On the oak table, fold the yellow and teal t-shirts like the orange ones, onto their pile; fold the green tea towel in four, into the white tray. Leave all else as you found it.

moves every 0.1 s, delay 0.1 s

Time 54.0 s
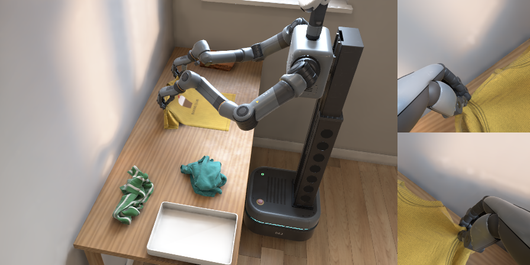C543 R477780677484599503403484518000t517544621i524558624m506556624r487553621e590758704 L465780612485599503597516483000t516450619i524446624m506445624r487450621e557742538

R498472501501500507500 L498472499501500507500
R498473500502500508500e500495507 L498473500502500508500
R498474500502500508500e500495507 L498473500501500508500
R498473501501500508500 L498473500501500508500
R498473501501500507500 L497473501502500507500
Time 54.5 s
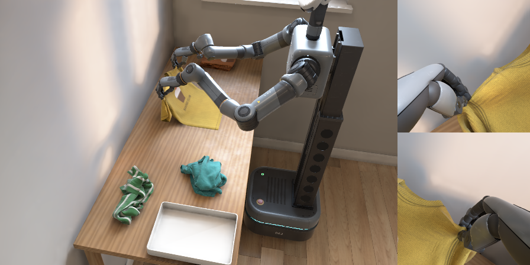C543 R475763678469595506407468517000t517544621i524558624m506556624r487553621e590756707 L464763612469595505594531484000t516450619i524446624m506445624r487450621e557739534

R497473501502500507500 L497473501502500507500
R497473501502500508500 L497472500501500508500
R498479501501500506500 L498479500501500506500
R499490501t504526486 L499490500
hold
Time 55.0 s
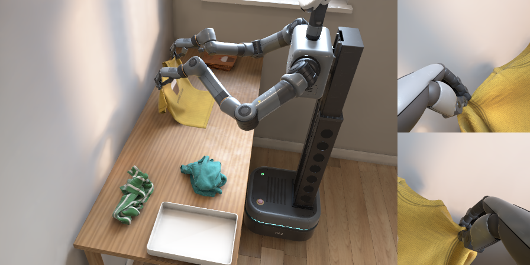C543 R474752678459591508411458516000t517544621i524558624m506557624r487553621e590755708 L462751612459591508590541485000t516450619i524446624m506445624r487450621e557738533

hold
R500500500
hold
hold
hold
L500500500
